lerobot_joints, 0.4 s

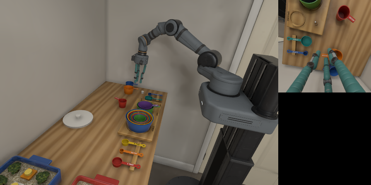R joints 62 -37 55 72 -10 63 -13, 564 -308 134, 4 9 -99, 55 83 10, 32. Torso joints 903. Base. Camera 315 812 608, 18 -88 -45, -97 -24 9
{"j1.pos": 62.3, "j2.pos": -37.1, "j3.pos": 54.5, "j4.pos": 72.1, "j5.pos": -9.5, "j6.pos": 62.8, "j7.pos": -12.9, "grip.pos": 25, "t1.pos": 902.9, "forward.pos": 0.0, "left.pos": 0.0, "turn_left.pos": 0.0}

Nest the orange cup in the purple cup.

{"j1.pos": 49.7, "j2.pos": -16.9, "j3.pos": 72.5, "j4.pos": 41.7, "j5.pos": -14.3, "j6.pos": 77.2, "j7.pos": -21.3, "grip.pos": 25, "t1.pos": 902.8, "forward.pos": -0.1, "left.pos": 0.0, "turn_left.pos": 0.0}
